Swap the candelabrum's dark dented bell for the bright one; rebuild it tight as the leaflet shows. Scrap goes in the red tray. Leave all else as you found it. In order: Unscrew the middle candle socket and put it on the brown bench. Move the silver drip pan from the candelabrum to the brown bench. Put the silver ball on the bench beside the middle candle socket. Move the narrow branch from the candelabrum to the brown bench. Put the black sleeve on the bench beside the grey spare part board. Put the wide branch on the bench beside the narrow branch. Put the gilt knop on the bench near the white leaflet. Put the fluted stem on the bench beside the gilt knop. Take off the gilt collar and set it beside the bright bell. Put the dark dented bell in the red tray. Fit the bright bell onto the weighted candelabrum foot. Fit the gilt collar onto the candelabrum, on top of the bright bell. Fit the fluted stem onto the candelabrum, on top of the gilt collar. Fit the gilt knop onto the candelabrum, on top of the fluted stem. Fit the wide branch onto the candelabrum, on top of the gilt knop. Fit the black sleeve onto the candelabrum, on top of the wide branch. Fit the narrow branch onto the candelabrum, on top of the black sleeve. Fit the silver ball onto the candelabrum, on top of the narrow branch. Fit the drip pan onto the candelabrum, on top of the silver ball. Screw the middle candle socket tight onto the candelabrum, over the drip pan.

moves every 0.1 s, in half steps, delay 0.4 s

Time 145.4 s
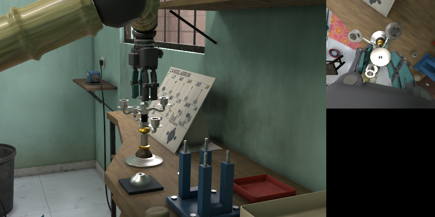C511 R485549568500600500557500418050e477483448

R457514585e486504582
R464528593e484512589
R475534593e485520591
R485542591e484526589
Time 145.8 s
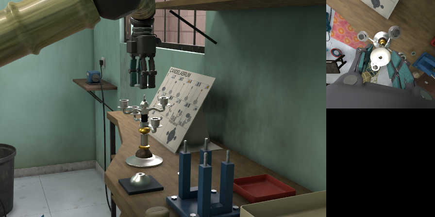C511 R483540572500600500557500418050e475479452

R495548589e484534589
R505558586e485544585
R510568577e486548576
R513578563e490552564
